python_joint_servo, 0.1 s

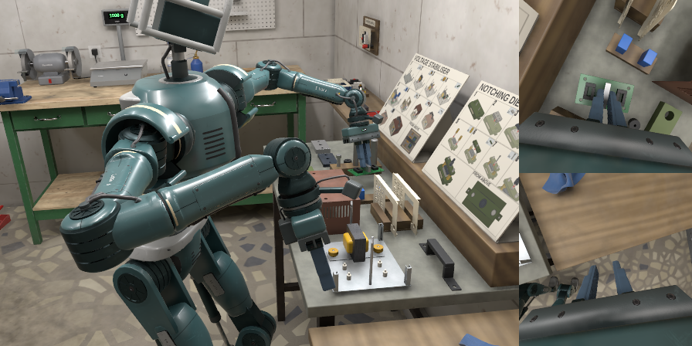R joints 80 74 -68 119 -104 92 22, 444 -354 1052, 33 -11 -94, 31 -93 21, 27. L joints 98 91 -110 96 -76 64 -50, 405 478 928, 22 -26 -94, -77 -63 -1, 9. Torso joints 419. Base. Camera 576 -1027 1524, -31 87 -38, 95 32 -4
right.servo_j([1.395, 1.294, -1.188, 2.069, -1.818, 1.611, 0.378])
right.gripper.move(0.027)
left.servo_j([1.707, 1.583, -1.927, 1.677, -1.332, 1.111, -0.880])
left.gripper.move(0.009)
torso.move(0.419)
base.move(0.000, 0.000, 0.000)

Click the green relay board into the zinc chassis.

left.servo_j([1.770, 1.598, -1.813, 1.722, -1.342, 1.277, -0.804])
left.gripper.move(0.000)
